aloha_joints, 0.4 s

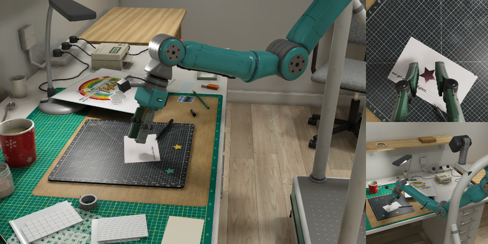R joints -33 36 72 6 -83 167, 943 446 796, 29 32 -90, 73 -68 0, 25. Camera 712 1448 1344, 10 -89 -45, -99 -11 0
[-0.575, 0.629, 1.259, 0.105, -1.452, 2.910, 0.26]

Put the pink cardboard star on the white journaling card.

[-0.566, 0.599, 1.251, 0.103, -1.416, 2.912, 0.25]
